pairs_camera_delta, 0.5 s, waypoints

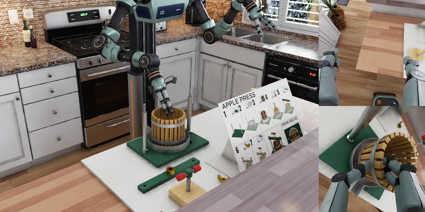R 40 22 1409, 35 92 -18, -9 -16 -98, 7, tips 0 -10 144, 12 18 146, -12 12 146. L 586 -403 1798, 51 85 -10, -68 33 -65, 126, tips 0 75 145, 12 -74 147, -12 -74 147. Base. Camera 746, 0 -91 -42

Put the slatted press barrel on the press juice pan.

R: position x=-1 y=+7 z=+4 rotation rx=-0.3 ry=+0.0 rz=+0.0 grip=-7 thumb thumb_x=+0 thumb_y=+16 thumb_z=-8 index index_x=+0 index_y=-18 index_z=-8 middle middle_x=+0 middle_y=-16 middle_z=-8 | L: position x=+0 y=-1 z=+0 | base forward=+0 left=+0 turn_left=+0.0
